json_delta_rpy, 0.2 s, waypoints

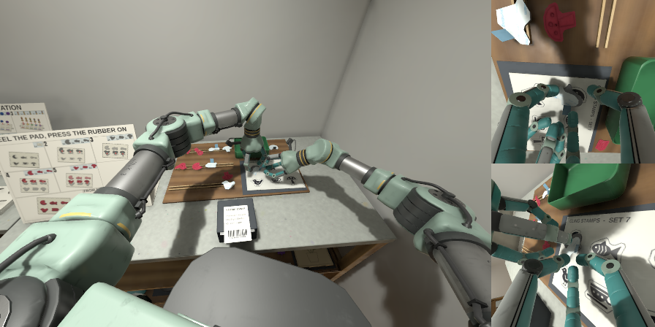R 616 79 51, 9 79 -61, -5 -61 -79, 12, tips 0 -14 146, 12 7 146, -12 7 146. L 626 152 53, 1 0 -100, 58 82 0, 50, tips 0 33 147, 29 -16 147, -28 -17 146. Base. Camera 108 24 538, 71 21 -67, 28 -96 0

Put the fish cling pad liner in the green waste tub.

{"right": {"position": {"x": 7.2, "y": 2.1, "z": -1.1}, "rotation": {"roll": 0.0, "pitch": 0.1, "yaw": 3.8}, "thumb": {"thumb_x": 0.0, "thumb_y": 0.7, "thumb_z": -0.1}, "index": {"index_x": -0.3, "index_y": -0.2, "index_z": -0.5}, "middle": {"middle_x": -0.1, "middle_y": 0.2, "middle_z": 0.0}}, "left": {"position": {"x": 1.0, "y": -0.1, "z": 10.6}, "rotation": {"roll": 0.0, "pitch": 0.1, "yaw": 7.5}, "thumb": {"thumb_x": 0.0, "thumb_y": 0.1, "thumb_z": 0.0}, "index": {"index_x": -0.1, "index_y": 0.2, "index_z": -0.1}, "middle": {"middle_x": -0.6, "middle_y": -0.6, "middle_z": 0.7}}, "base": {"forward": 0.0, "left": 0.1, "turn_left": 0.0}}
